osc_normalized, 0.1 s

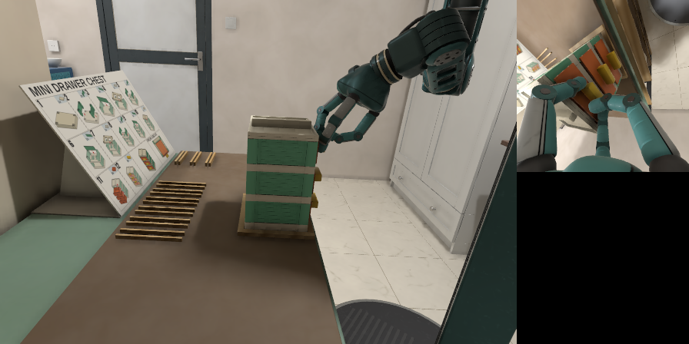R 205 255 180, 32 32 -89, -90 40 -18, 43, tips 0 -38 154, -12 -7 130, -33 19 155. Base. Camera -42 783 345, 57 -73 -38, -77 -63 5

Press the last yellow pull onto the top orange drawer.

[-0.001, -0.003, 0.029, 0.000, 0.000, 0.000, 0.41, 0.000, 0.000, 0.000, 0.000, 0.000, 0.000, 0.000, 0.000, 0.000, 0.000, 0.000, 0.000]
